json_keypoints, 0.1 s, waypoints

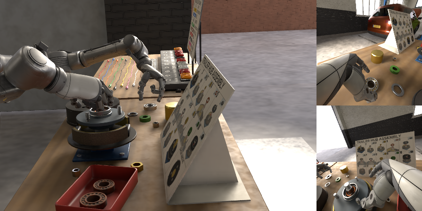R 594 -86 181, 1 71 -71, 100 -3 -1, 46, tips 12 8 134, 16 94 135, 7 47 80, -11 43 71. L 727 398 46, -23 -52 -82, -93 38 2, 41, tips 12 -11 134, 16 -90 135, 7 -47 80, -11 -43 71. Base. Camera 789 -1104 487, -2 95 -30, 100 1 -4
{"right": {"points": [592.6, -171.2, 265.5, 560.8, -85.4, 181.2, 627.1, -87.4, 180.2], "thumb": [11.6, 7.8, 133.9], "index": [15.9, 93.6, 135.2], "middle": [6.6, 47.0, 80.2], "ring": [-10.9, 43.2, 71.4]}, "left": {"points": [754.2, 460.6, 144.7, 698.9, 409.1, 46.7, 755.2, 386.2, 45.8], "thumb": [12.1, -11.3, 134.0], "index": [16.3, -89.6, 135.4], "middle": [6.7, -47.0, 80.4], "ring": [-10.6, -43.3, 71.3]}, "base": [0.0, 0.0, 0.000]}

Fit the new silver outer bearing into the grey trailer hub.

{"right": {"points": [593.3, -171.6, 264.8, 561.3, -85.8, 180.5, 627.7, -87.7, 179.5], "thumb": [11.5, 7.7, 133.9], "index": [15.9, 93.8, 135.2], "middle": [6.6, 47.1, 80.6], "ring": [-10.9, 43.1, 71.8]}, "left": {"points": [754.1, 459.0, 119.4, 702.6, 405.1, 21.8, 751.4, 385.6, 21.0], "thumb": [13.1, -17.3, 134.0], "index": [16.3, -80.6, 135.4], "middle": [6.7, -47.0, 80.5], "ring": [-10.6, -43.6, 70.5]}, "base": [-0.1, 0.6, 0.000]}
